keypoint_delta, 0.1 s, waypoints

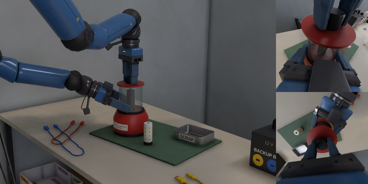R -28 354 1501, 0 100 0, -55 0 83, 37. L -41 452 1503, 91 41 -1, -1 0 -100, 94. Base. Camera 570, 0 26 97, 100 0 0

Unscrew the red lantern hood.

R500501502490499541515499458 L500504501497506498498508497 B500500500
